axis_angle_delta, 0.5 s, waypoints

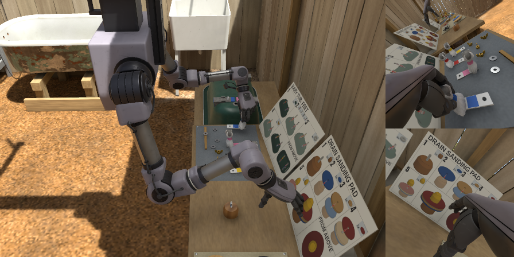R 499 -321 214, 0 0 -100, 100 0 0, 96, tips 15 -12 123, 26 105 124, 5 106 125, -16 106 122, -40 102 103. L 454 355 85, 0 0 -100, -26 97 0, 12, tips 15 -34 124, 22 -61 125, 5 -61 125, -12 -42 57, -27 -39 53. Base. Camera 248 -1081 1111, -3 80 -60, 100 2 -3

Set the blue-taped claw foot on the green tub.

right position: 0.0 0.1 0.0
left position: -0.7 2.0 9.7; rotation: 0.01 0.02 1.00 13.1; gripper: 0.0; thumb: 0.5 -3.5 -1.8; index: -0.2 2.0 -0.8; middle: 0.0 1.9 -1.0; ring: 0.0 0.0 0.0; little: 0.0 0.0 -0.1
